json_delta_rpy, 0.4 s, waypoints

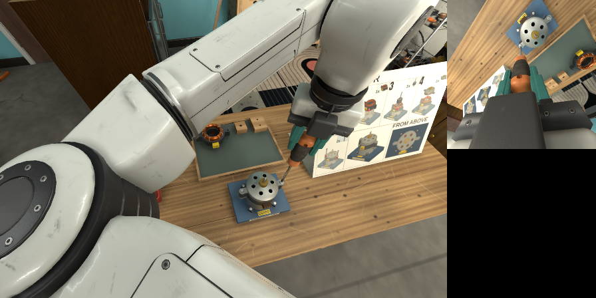R 701 -21 264, 2 -1 -100, 53 85 0, 31. Base. Head -12 56. Camera 512 181 579, 55 -11 -83, -20 -98 0

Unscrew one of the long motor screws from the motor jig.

{"arm": {"position": {"x": 0.0, "y": 1.1, "z": -3.7}, "rotation": {"roll": 0.2, "pitch": 0.1, "yaw": 16.7}, "grip": 0.00}, "base": {"forward": 0.2, "left": -0.1, "turn_left": 0.0}, "head": {"pan": 0.1, "tilt": 0.0}}
